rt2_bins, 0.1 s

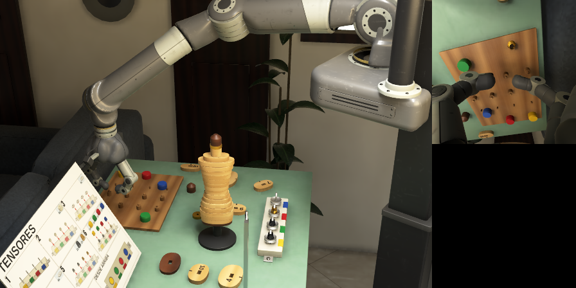R 640 380 94, 0 0 -100, 98 21 0, 25, tips 0 -26 158, 30 124 158, 0 23 160, -30 125 157. Base. Camera -520 1336 981, 56 -69 -45, -78 -63 -1

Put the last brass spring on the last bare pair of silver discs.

0 130 136 126 128 128 128 212 128 128 128 128 128 128 128 128 128 128 128 128 128 128 128
